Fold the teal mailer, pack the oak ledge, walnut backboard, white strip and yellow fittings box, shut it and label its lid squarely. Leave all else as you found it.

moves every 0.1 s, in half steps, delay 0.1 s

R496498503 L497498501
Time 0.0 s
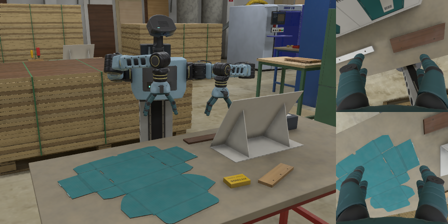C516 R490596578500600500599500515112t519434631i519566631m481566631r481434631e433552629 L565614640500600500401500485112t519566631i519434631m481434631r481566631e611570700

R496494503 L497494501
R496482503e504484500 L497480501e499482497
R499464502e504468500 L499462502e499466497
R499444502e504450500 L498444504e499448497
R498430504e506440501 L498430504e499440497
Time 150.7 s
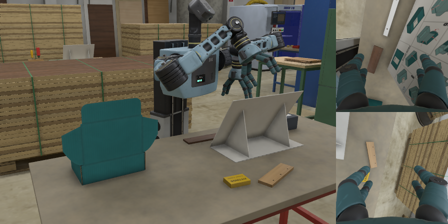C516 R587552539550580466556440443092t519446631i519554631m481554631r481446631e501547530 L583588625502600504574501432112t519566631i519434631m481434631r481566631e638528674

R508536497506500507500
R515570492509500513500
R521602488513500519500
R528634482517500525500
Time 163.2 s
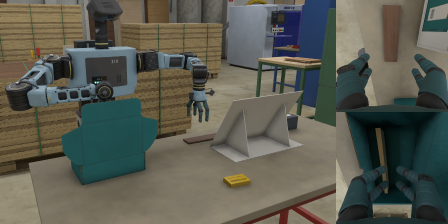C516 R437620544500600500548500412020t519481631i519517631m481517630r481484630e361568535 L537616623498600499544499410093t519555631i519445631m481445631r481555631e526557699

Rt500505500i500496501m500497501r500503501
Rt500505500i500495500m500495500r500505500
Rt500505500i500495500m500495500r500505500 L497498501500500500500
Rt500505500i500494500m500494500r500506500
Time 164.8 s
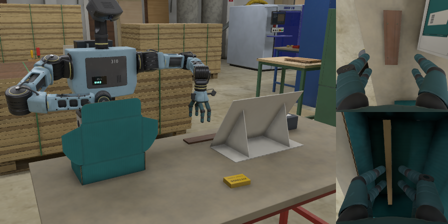C516 R435631548499600500552500415026t519479631i519521631m481521631r481479631e359572536 L538616623499600499544500410093t519555631i519445631m481445631r481555631e526557699

R504520491
R506514487
R504512486
R503508488
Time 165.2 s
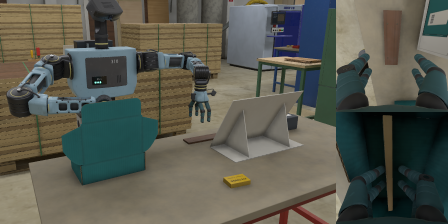C516 R436635546499600500552500415026t519479631i519521631m481521631r481479631e360574537 L538616623499600499544500410093t519555631i519445631m481445631r481555631e526557699

hold
hold
R497500501
hold
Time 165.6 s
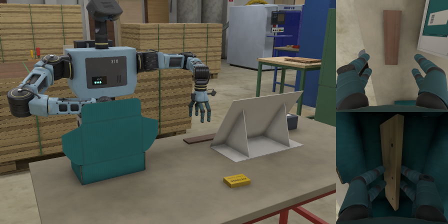C516 R436636545500600500552500415026t519479631i519521631m481521631r481479631e361574537 L538616623499600499544500410093t519555631i519445631m481445631r481555631e526557699

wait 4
R496500500
hold
hold
hold
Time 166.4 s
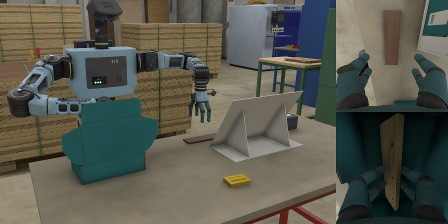C516 R436636545500600500552500415026t519479631i519521631m481521631r481479631e360574537 L538616623499600499544500410093t519555631i519445631m481445631r481555631e526557699

R498506499t500497500i500503500m500503500r500497500
R499514497t500485500i500515500m500515500r500485500
R501518498t500480500i500519500m500519500r500480500
R502516496
R501514498
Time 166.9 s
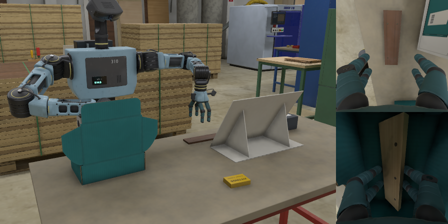C516 R436638545499600500552500415055t519464632i519535632m481535632r481466632e361575537 L538616623499600499544500410093t519555631i519445631m481445631r481555631e526557699

R499514497
R498516499
R498516499
R497516501
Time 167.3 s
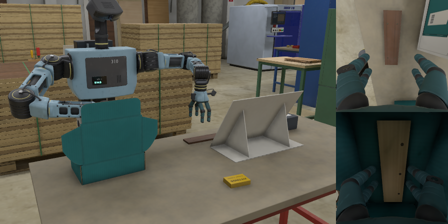C516 R437641544500600500552500415065t519459631i519540631m481540631r481459631e361576537 L538616623499600499544500410093t519555631i519445631m481445631r481555631e526557699

R497512501
R498508499
R503504495
R505502489
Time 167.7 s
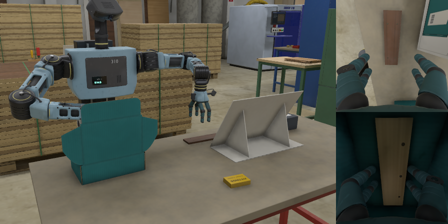C516 R436643544500600500552500415066t519459631i519540631m481540631r481459631e361577538 L538616623499600499544500410093t519555631i519445631m481445631r481555631e526557699

R506500487
hold
hold
R499500497
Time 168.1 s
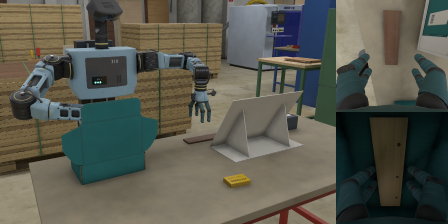C516 R438643542500600500552500415066t519459631i519540631m481540631r481459631e362577538 L538616623499600499544500410093t519555631i519445631m481445631r481555631e526557699

R498500499
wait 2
Rt500496500i500505500m500505500r500496500 L501512503
L506528507
L515552511501500498500
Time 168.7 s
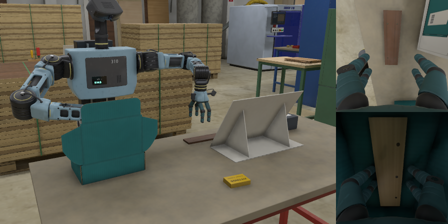C516 R438643542500600500552500415069t519457631i519542631m481542631r481457631e362577538 L538617624499600499544500410093t519555631i519445631m481445631r481555631e526556699

R497496501 L519570516
R497482501 L523578517
R497462501 L521576516501500498500
R497430501e496470489 L516558512
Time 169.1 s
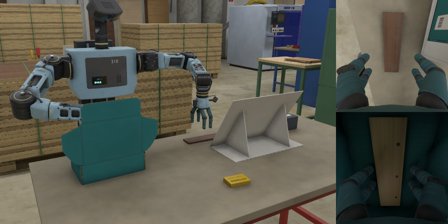C516 R438642542500600500552500415074t519455631i519545631m481545631r481455631e362576537 L541628626499600500544500410093t519555631i519445631m481445631r481555631e527556699

R495402502e493456486 L509540509
R476380500 L504520506
R449374500500502500500
R402402501502504501500
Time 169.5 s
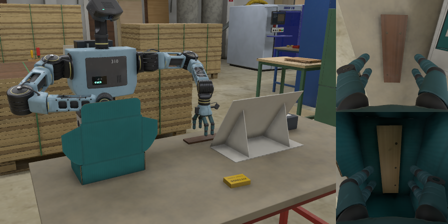C516 R436626542500600499552499415074t519455631i519545631m481545631r481455631e358569535 L543634627499600500544500410093t519555631i519445631m481445631r481555631e527555698

R362440502502506501500
R338472502502508501500
R335488503502508501500
R356494501501508503500
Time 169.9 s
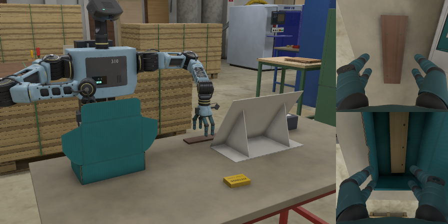C516 R419616542501600500550499413074t519455631i519545631m481545631r481455631e342564539 L543635627500600500544500410093t519555631i519445631m481445631r481555631e527555698

R383498500501506503500
R417500499 L500500500
R445502501
R469502501
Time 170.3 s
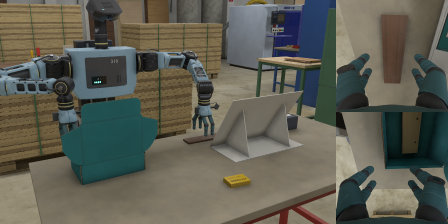C516 R398616542501600500546499411074t519455631i519545631m481545631r481455631e321558552 L543634627500600500544500410093t519555631i519445631m481445631r481555631e528555698

hold
hold
hold
hold
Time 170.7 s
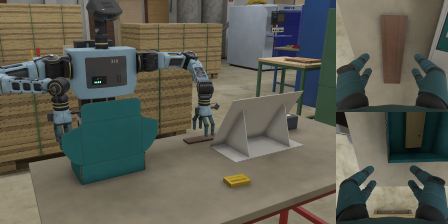C516 R395616542500600500546500411074t519455631i519545631m481545631r481455631e320558554 L543635627500600500544500410093t519555631i519445631m481445631r481555631e528555698

hold
hold
L497498501
Le497510501
L496498500
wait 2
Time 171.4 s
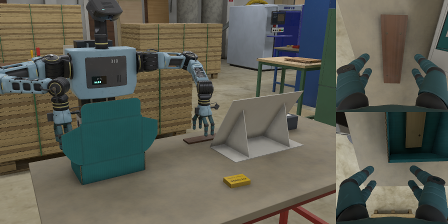C516 R395616542500600500546500411074t519455631i519545631m481545631r481455631e320557553 L543634627500600500544500410093t519555631i519445631m481445631r481555631e527556698

hold
hold
L500512500t500496500i500505500m500505500r500495500
L501526498500502500500
L501540498500504500500t500496500m500505500r500495500
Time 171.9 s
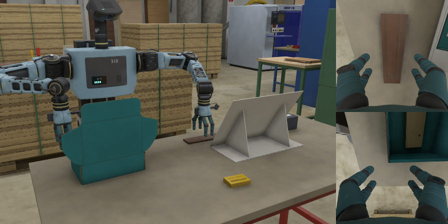C516 R395616542500600500546500411074t519455631i519545631m481545631r481455631e320557553 L543636627500600500544500410088t519552631i519448631m481448631r481552631e528556697

L501544498t500496500i500505500m500505500r500495500
L500540500t500496500i500505500m500505500r500495500
L498530499t500496500i500505500m500505500r500495500
Lt500496500i500505500m500505500r500495500
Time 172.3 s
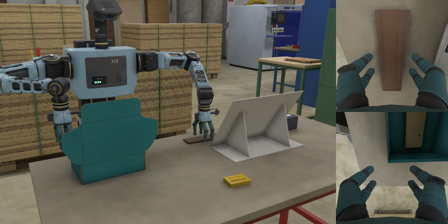C516 R395616542500600500546500411074t519455631i519545631m481545631r481455631e320557553 L543643626500600500543500410078t519547631i519453631m481453631r481547631e530556694

L497508501t500495500i500505500m500505500r500495500
Lt500495500i500505500m500505500r500495500
Lt500495500i500505500m500505500r500495500
Lt500495500i500505500m500505500r500495500
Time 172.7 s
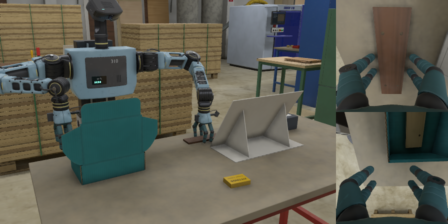C516 R395616542500600500546500411074t519455631i519545631m481545631r481455631e320557553 L543644626500600500543500410069t519543631i519458631m481458631r481542631e530556694

Lt500495500i500505500m500505500r500495500
Lt500495500i500505500m500505500r500495500
Lt500495500i500505500m500505500r500495500
Lt500495500i500505500m500505500r500495500
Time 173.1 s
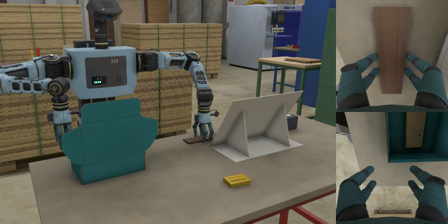C516 R395616542500600500546500411074t519455631i519545631m481545631r481455631e320557553 L543644626500600500543500410059t519538631i519462631m481463631r481537631e530556694

Lt500495500i500505500m500505500r500495500
Lt500495500i500501500m500500499r500500499
Lt500496499i500506499m500506499r500494499
L499500502t500492499i500513498m500513498r500487498
Lt500489498i500519497m500519497r500481497
hold
Lr500483497
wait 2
R500498500 L499482502
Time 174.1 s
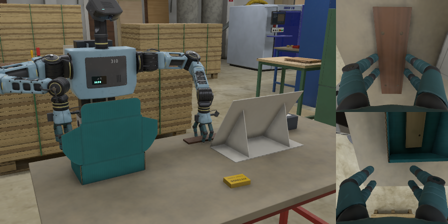C516 R395616542500600500546500411074t519455631i519545631m481545631r481455631e320557553 L543644626500600500543500410053t519534631i519465631m481465631r481534631e530556694

R502498501 L499460502
L498424499
L491396496
L463382476e491506509
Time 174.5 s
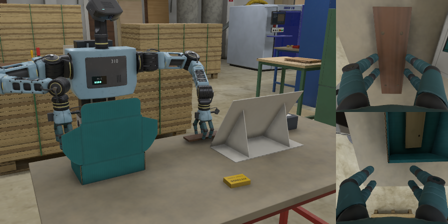C516 R396616542500600500546500411074t519455631i519545631m481545631r481455631e320558553 L543637626500600500543500410053t519534631i519465631m481465631r481534631e528556697

L430386452
L395418427
L372452409500498500500
L358478398
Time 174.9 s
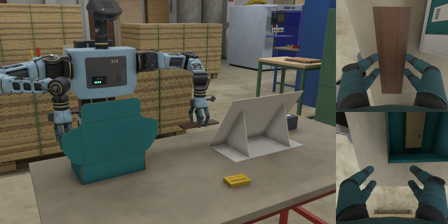C516 R396616542500600500546500411074t519455631i519545631m481545631r481455631e320558553 L532620618500600500543500410053t519534631i519465631m481465631r481534631e532555692

L350490395
L346492395499498502500
L344492394499498502500e538468297
L344494394e514468286
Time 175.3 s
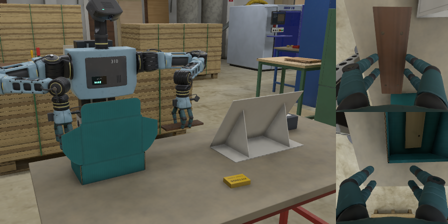C516 R396616542500600500546500411074t519455631i519545631m481545631r481455631e320558553 L513619603501600500544500410053t519534631i519465631m481465631r481534631e540552673

L344494394499498502500e487470282
L344494394
L344494394499498502500
L344494394
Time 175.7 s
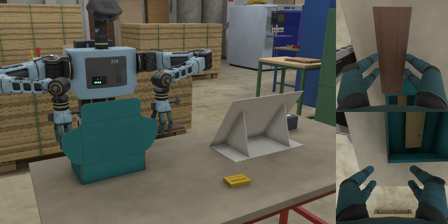C516 R396616541500600500546500411074t519455631i519545631m481545631r481455631e320558553 L489618586501600501545500411053t519534631i519465631m481465631r481534631e541547639

L343494396498496504500e399500334
L344494394e384500351
L343494396
L348494396496498503500
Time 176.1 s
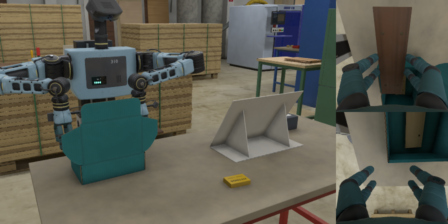C516 R395616541500600500546500411074t519455631i519545631m481545631r481455631e320558553 L462617566501600502546501411053t519534631i519465631m481465631r481534631e521547605

L355496399
L384504408
L418514420496498503500
L459520441
